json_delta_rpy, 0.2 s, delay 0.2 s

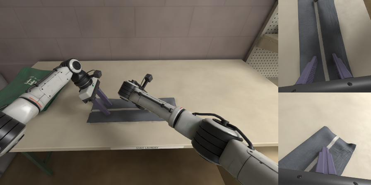R 636 -104 839, 40 -55 -73, -81 -59 0, 0. L 626 157 838, 1 -42 -91, -100 -2 0, 50. Base. Head 0 40. Camera 154 0 1336, 77 0 -64, 0 -100 0

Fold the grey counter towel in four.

{"right": {"position": {"x": 12.2, "y": 1.6, "z": 0.0}, "rotation": {"roll": -0.2, "pitch": 0.3, "yaw": 5.7}}, "left": {"position": {"x": -13.2, "y": -2.9, "z": 0.1}, "rotation": {"roll": 0.2, "pitch": 0.2, "yaw": 5.7}}}
